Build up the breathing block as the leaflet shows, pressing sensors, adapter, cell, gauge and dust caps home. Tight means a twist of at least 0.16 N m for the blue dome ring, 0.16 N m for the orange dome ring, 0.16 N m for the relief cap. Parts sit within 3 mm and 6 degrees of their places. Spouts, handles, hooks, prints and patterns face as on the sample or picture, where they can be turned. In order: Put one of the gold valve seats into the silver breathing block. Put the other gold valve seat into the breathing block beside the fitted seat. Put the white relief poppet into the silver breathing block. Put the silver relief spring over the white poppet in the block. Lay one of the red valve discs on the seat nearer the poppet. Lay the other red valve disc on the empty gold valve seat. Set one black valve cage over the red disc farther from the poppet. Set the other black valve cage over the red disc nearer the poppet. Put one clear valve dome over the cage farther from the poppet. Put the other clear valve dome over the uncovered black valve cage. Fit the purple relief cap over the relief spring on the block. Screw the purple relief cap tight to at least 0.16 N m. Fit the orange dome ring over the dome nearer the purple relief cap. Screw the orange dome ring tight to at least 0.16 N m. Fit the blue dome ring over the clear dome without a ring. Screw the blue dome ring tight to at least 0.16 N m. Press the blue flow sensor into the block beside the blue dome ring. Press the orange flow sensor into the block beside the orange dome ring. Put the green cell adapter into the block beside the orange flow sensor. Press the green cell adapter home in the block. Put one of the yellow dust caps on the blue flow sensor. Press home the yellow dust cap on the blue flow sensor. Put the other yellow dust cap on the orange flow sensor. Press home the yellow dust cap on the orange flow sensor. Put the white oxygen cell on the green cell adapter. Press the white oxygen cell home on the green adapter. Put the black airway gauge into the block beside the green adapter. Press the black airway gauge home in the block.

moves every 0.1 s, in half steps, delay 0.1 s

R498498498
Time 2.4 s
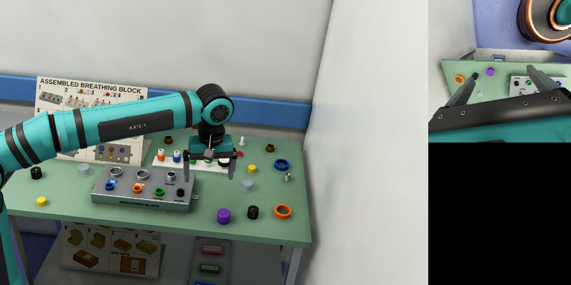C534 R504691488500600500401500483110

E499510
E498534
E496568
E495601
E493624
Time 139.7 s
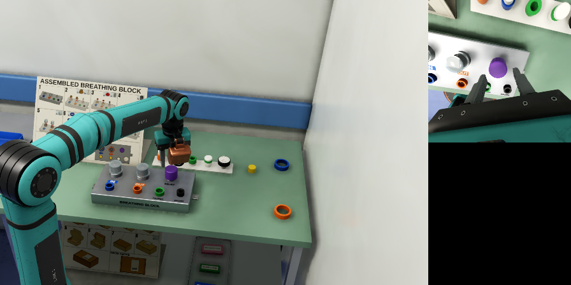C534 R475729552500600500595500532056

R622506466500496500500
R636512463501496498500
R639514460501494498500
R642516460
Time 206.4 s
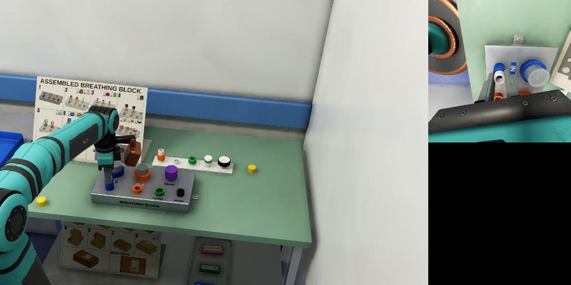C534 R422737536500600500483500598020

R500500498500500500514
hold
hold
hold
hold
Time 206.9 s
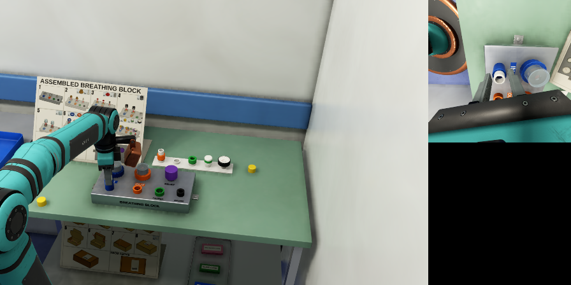C534 R422737536500600500483500598034

hold
R500482498
R500464498
R506444503
R514434513500498500500
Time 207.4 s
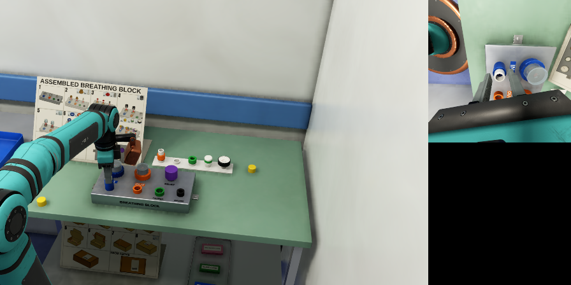C534 R422734536500600500483500598034

R536442537500494500500
R562456564500490500503
R582478586500486500500
R592496600500484500500
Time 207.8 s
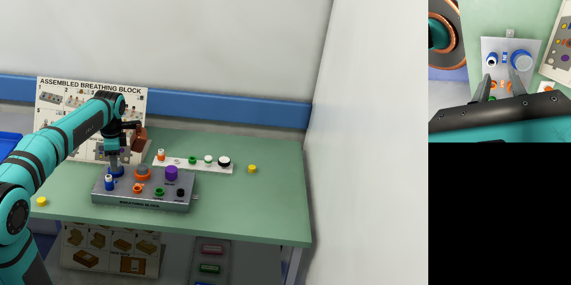C534 R428726543500600500479500598037

R596510603500484500500
R595518606500484498500
R591524608501484498500
R587530607501484498500
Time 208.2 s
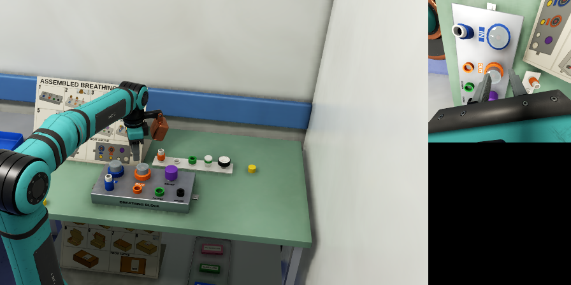C534 R443727560500600500471500596037

R582536610500484500500
R576540611502484501500
R561544606502486501500
R543544597503488499500
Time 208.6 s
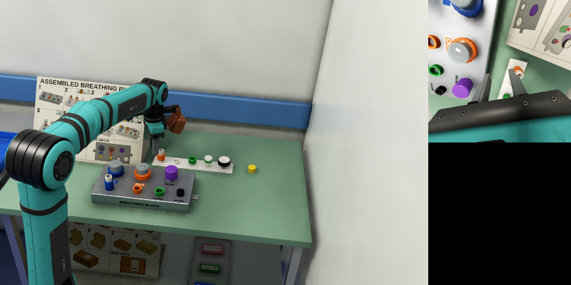C534 R456733578500600500462500593037

R520536571501492498500
R502526549
R494514524
hold
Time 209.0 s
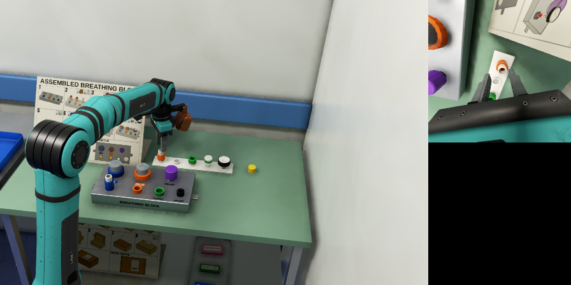C534 R460739589500600500458500591037

R497500503
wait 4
R497496497
hold
hold
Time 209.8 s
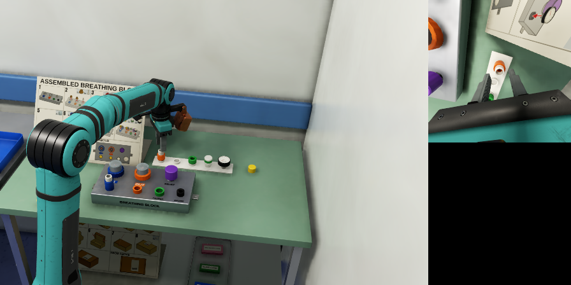C534 R460740590500600500458500591037

R499504497
R499512497
R499522497
R499528497
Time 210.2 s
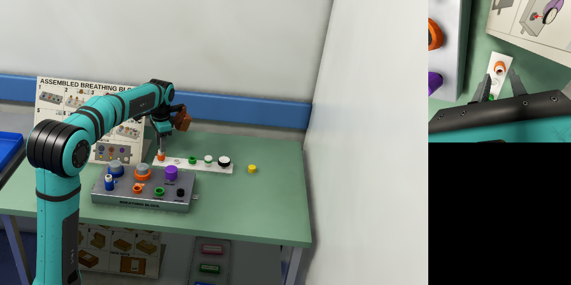C534 R460740590500600500458500591037

R498528499
R499524497
R498514499
R499508497
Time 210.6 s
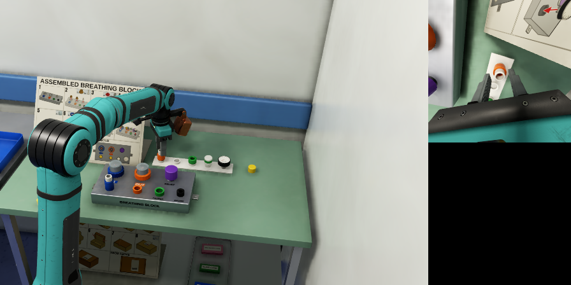C534 R460745590500600500458500591037

hold
hold
hold
R498496499500500500478
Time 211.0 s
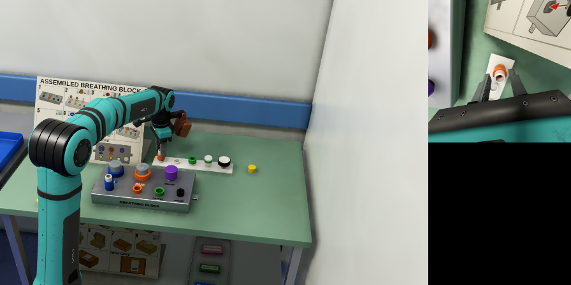C534 R460747590500600500458500591037

hold
hold
hold
hold
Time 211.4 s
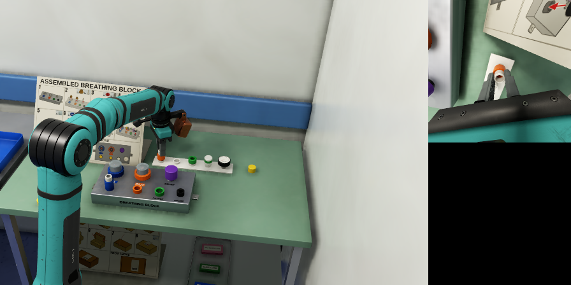C534 R460746590500600500458500591021

R499498497500500500494
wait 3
R499482497
R497464497
R498440490503498499500
R497422479
R495414449500494500500
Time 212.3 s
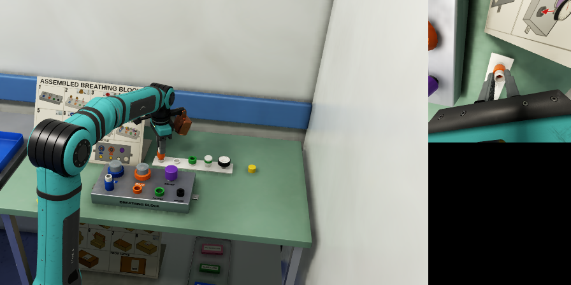C534 R460743590500600500458500591021

R493412421500490500500
R489418393500486500500
R487426378500484500500
R485438368500484500500
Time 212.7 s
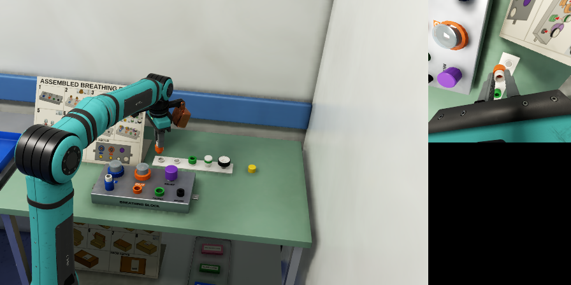C534 R459729580500600501454500589021

R483448365498482499500
R478460362498482499500
R472472361498482499500
R465494363500482500500
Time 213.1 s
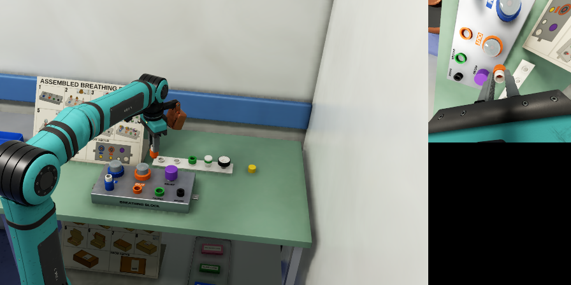C534 R456721559500600501446500584021

R459516372500482500500
R457542400500486500500
R456560429499490502500
R466560460
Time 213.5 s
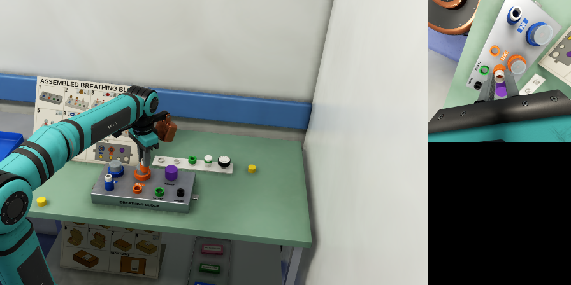C534 R451722539500600501438500578021

R475548480
R485528493500498500500
hold
hold
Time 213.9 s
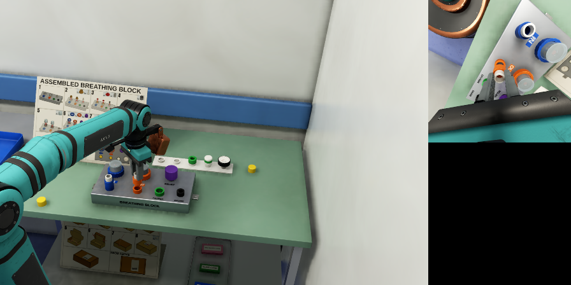C534 R446731534500600500436500577021

hold
hold
R501506498
R501512498
R501520498
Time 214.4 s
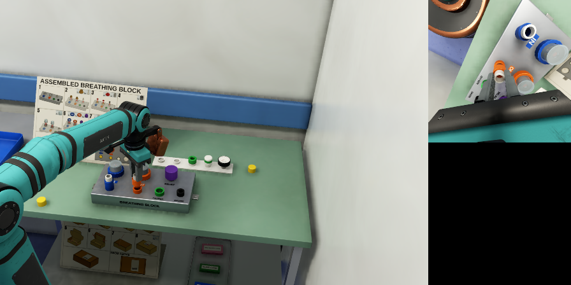C534 R446732534500600500436500576021

R500524497
R500520497
R500514497
hold
